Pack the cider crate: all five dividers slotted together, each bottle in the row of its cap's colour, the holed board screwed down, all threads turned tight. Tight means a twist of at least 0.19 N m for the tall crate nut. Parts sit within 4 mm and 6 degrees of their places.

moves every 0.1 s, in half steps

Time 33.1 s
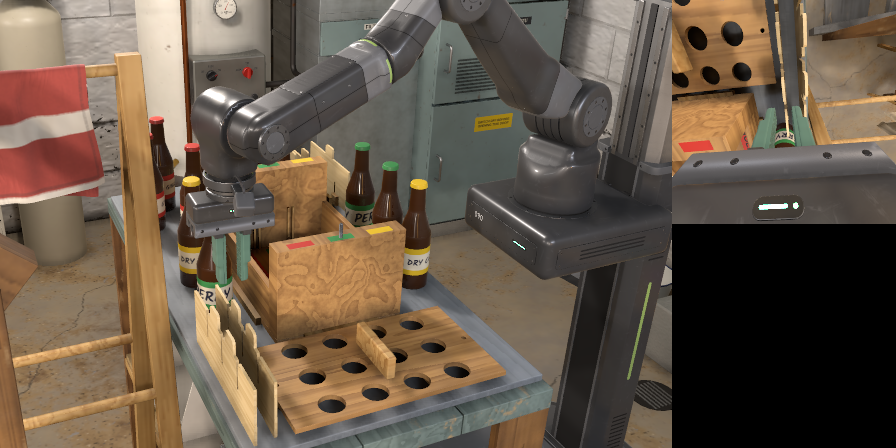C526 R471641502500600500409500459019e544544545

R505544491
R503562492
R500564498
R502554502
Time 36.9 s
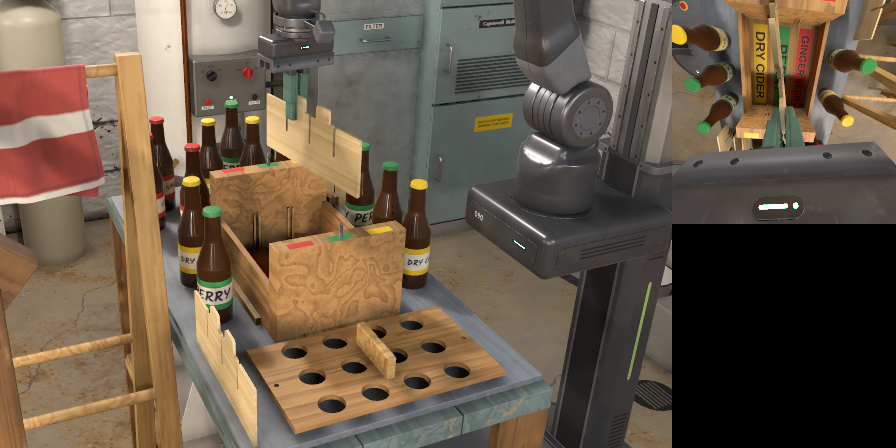C526 R491602564500600499419499442003e573507586

R522556565
R513558538500498498500
R508544517
R503524506500498500500
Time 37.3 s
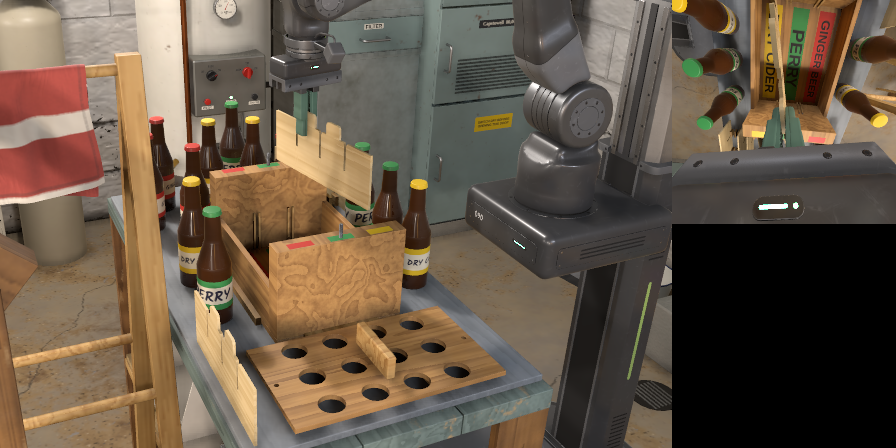C526 R494613574501600500420500440003e572507588

hold
hold
hold
hold
R502500498
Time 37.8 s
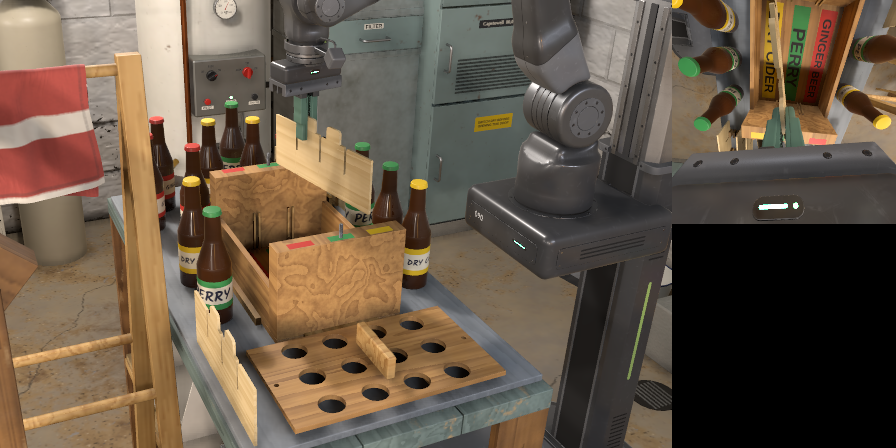C526 R494614574500600500420500439003e571507588

hold
R504498499
hold
hold
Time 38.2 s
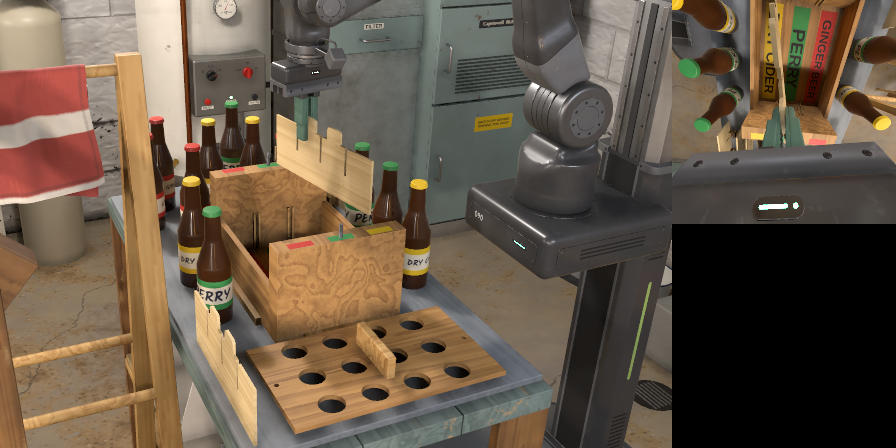C526 R494614574500600500420500439003e571507588

hold
R500520500
R500542500500502500500
R504556501500512500500
R510558503500520500500
